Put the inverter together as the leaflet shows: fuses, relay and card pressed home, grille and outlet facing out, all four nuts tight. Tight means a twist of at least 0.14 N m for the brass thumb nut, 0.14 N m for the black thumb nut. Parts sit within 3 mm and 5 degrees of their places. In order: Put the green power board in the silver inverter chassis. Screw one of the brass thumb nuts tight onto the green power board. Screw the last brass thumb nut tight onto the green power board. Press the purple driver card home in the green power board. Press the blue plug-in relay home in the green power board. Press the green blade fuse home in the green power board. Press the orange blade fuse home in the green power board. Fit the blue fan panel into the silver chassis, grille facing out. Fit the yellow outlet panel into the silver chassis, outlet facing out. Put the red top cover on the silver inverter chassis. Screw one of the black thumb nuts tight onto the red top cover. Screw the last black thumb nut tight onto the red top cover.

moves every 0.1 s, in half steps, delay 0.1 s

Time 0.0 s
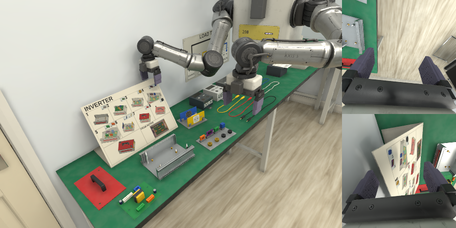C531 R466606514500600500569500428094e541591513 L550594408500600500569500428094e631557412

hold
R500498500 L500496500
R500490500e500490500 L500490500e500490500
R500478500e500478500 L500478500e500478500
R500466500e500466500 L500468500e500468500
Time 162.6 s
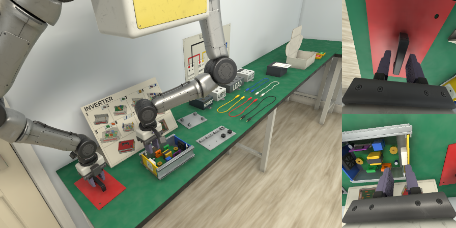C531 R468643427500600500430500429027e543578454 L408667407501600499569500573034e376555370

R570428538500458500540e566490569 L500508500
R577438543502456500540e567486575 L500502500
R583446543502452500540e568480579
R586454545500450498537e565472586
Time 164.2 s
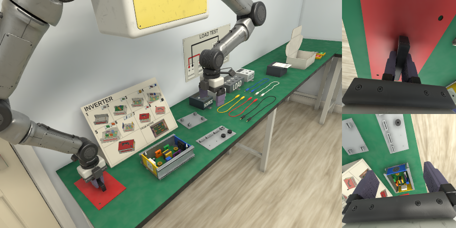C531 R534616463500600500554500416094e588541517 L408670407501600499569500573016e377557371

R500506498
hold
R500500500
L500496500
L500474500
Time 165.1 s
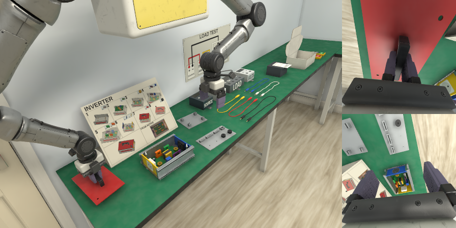C531 R534618463500600500554500416094e588541517 L408660407500600499569500573016e373551367

L539408515500480500500
L562422527500466500500
L577438532500456500500
L591458538500448500500
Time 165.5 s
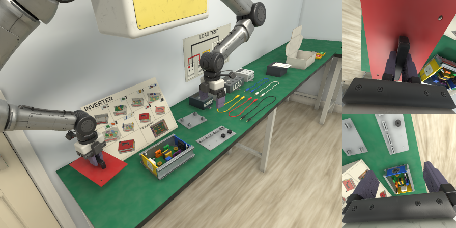C531 R534618463500600500554500416094e588541517 L416640410500600500557500582016e371546362

L597472541500444500500
L599486542500444500500
L599494542502444500500
L599502540502442500500
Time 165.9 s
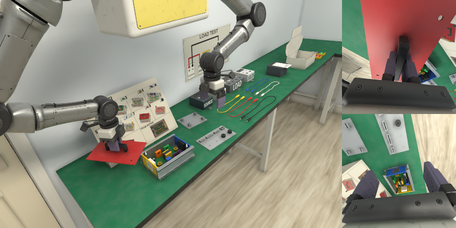C531 R534618463500600500554500416094e588541517 L436634419500600500520500598016e382558365

L601508540500442498500
L599516542500444498500
L598520543500444500500
L597526539500446500500
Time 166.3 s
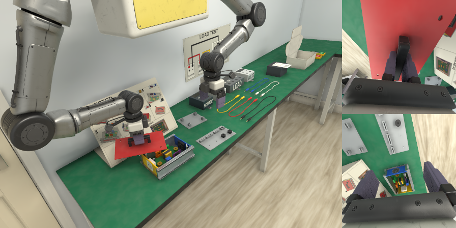C531 R534618463500600500554500416094e588541517 L457636428501600500477500597016e403572369

L592532538500448500500
L575536531500458500500
L553538521502470500500
L526536509502484500500
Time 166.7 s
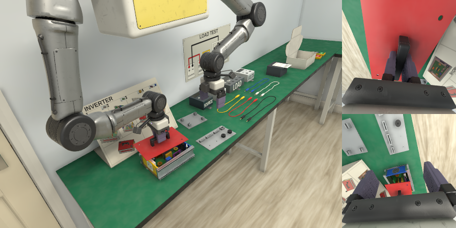C531 R534618463500600500554500416094e588541517 L477643436500600500442500582016e426579375

L507530503
L498516502
hold
hold
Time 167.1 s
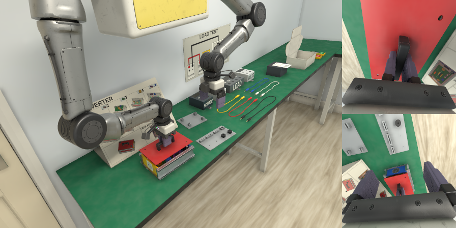C531 R534618463500600500554500416094e588541517 L480649438500600501437500577016e430580376

R522508510500496500460 L500504500
R544518520500494500460 L500510500
R558544526500492500460
R553568523500492500460e498490513
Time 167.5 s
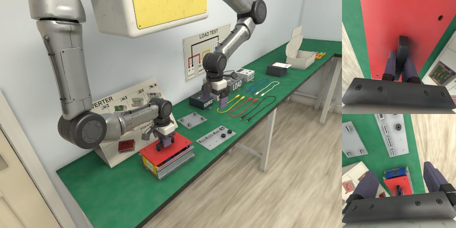C531 R539620465500600500556500417089e589538519 L480650438500600501437500578016e431580377

R540588517500494500460
R527596513500496500462
R520598508
R511594506
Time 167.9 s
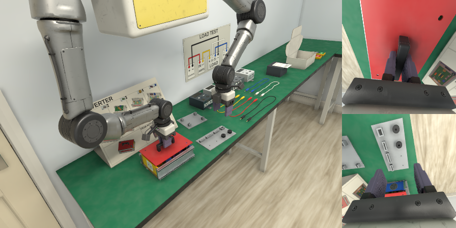C531 R548638469500600500559500420053e588540519 L480651438500600501437500578016e431580377

R505578503
R502560500
R502542500
R500530500
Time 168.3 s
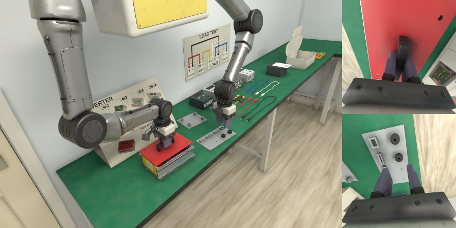C531 R550655469500600500560500420033e584548513 L480651438500600501437500578016e431580377

R500516500
R500504500
hold
hold
